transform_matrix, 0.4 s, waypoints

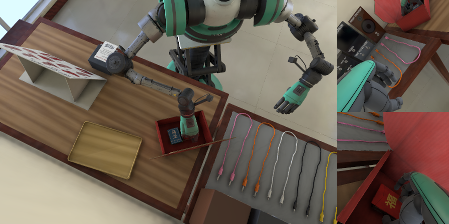R 514 -188 33, -1 0 -100, 100 5 -1, 40, tips 15 9 117, 15 85 117, 6 43 74, -10 40 66, -22 39 59. L 480 240 109, 12 -2 -99, -58 81 -9, 35, tips 15 -22 124, 21 -72 125, 4 -72 125, -12 -72 121, -27 -74 109. Base. Camera 720 -365 975, -32 9 -94, 19 98 3
right matrix: -0.053 0.999 -0.010 0.514 0.999 0.053 0.000 -0.188 0.001 -0.010 -1.000 0.033; gripper: 0.040; thumb: 0.015 0.009 0.117; index: 0.015 0.085 0.117; middle: 0.006 0.043 0.074; ring: -0.010 0.040 0.066; little: -0.022 0.039 0.059
left matrix: -0.805 -0.581 0.121 0.480 -0.587 0.809 -0.019 0.240 -0.087 -0.087 -0.992 0.109; gripper: 0.035; thumb: 0.015 -0.022 0.124; index: 0.021 -0.072 0.125; middle: 0.004 -0.072 0.125; ring: -0.012 -0.072 0.121; little: -0.027 -0.074 0.109
base: 0.000 0.000 0.000

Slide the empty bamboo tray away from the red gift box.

right matrix: -0.051 0.999 -0.005 0.515 0.999 0.051 0.001 -0.205 0.001 -0.005 -1.000 0.101; thumb: 0.015 0.008 0.116; index: 0.015 0.084 0.117; middle: 0.007 0.043 0.074; little: -0.021 0.040 0.059
left matrix: -0.808 -0.576 0.120 0.480 -0.582 0.813 -0.016 0.241 -0.089 -0.082 -0.993 0.109; thumb: 0.016 -0.022 0.125; index: 0.022 -0.072 0.126; middle: 0.004 -0.071 0.125; ring: -0.012 -0.072 0.122
base: 0.000 0.000 0.001
